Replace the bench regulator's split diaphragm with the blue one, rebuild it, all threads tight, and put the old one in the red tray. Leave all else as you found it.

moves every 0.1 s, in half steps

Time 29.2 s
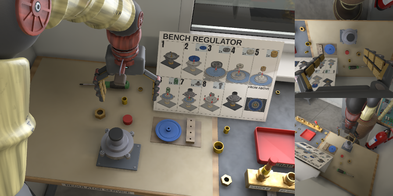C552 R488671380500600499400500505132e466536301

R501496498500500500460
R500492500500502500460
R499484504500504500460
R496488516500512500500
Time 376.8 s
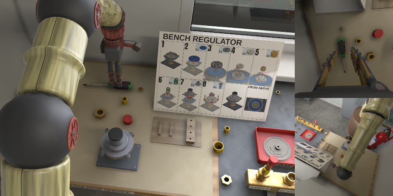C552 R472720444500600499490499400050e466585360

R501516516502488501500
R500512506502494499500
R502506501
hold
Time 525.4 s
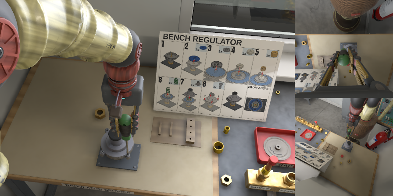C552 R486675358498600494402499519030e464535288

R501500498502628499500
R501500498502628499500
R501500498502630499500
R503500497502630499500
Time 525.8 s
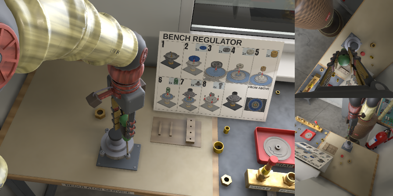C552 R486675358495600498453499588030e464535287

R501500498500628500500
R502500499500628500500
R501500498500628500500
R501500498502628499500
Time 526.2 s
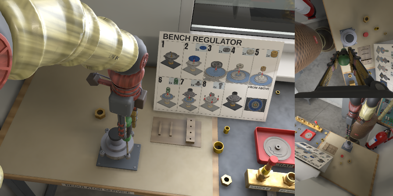C552 R486675358495600502539500592030e464535285

R501500498500626500500
R501500498500624500500
R501500498500622500500
R501500498500618500500
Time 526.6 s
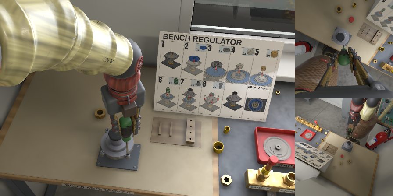C552 R486675358498600505595500531030e463534282

R501496498500584500500
R501492498
R501490498500472500500
R501492498501418498500
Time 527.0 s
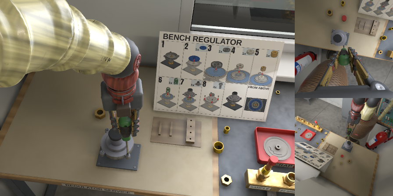C552 R486674358499600505598500521030e462534282

R501496498501388498500
R501498498500380500500
R502498499500378500500
R502496499500376500500
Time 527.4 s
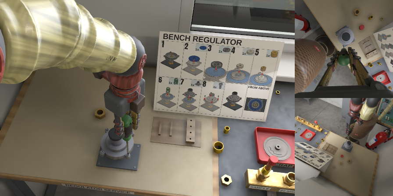C552 R486674358496600503549499587030e463534283

R501496498499376498500
R501498496499374498500
R499498498502374499500
R499496498500374500500
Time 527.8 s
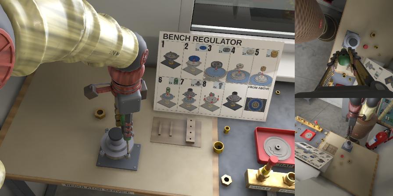C552 R486674358495600499463499593030e464535285

R499496498499374498500
R499498498501374498500
R499498498502374499500
R501496498500374500500
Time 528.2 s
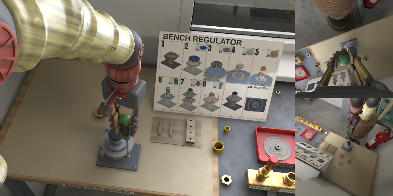C552 R486674358498600496404499529030e464535287

R501496498499374498500
R499498498499374498500
R499500498500376500500
R499500498500376500500
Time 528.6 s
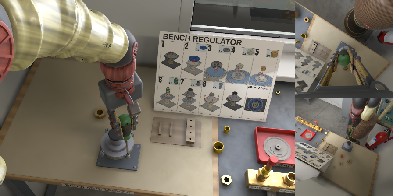C552 R486675358502600495417499444030e463535287

R501500498502374499500
R501500498502374499500
R501502498502374499500
R499502498501376498500
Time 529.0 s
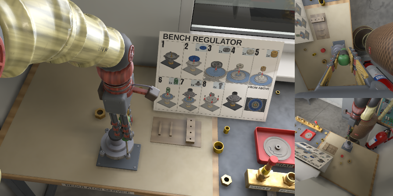C552 R486675358505600499491500400030e462535285

R499502498501406498500
R499502498499452498500
R501500498
hold
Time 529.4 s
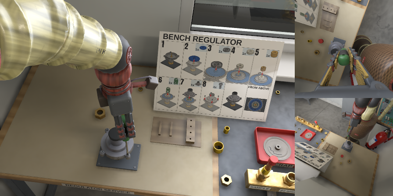C552 R486675358506600501524499403030e462534284

hold
R501500498502532499500
R501500498500580500500
R501500498501616502500
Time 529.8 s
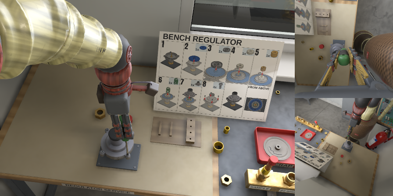C552 R486675358506600499489499401030e462535285

R502500499501626502500
R501500498501628502500
R501500498501628502500
R501500498502628501500
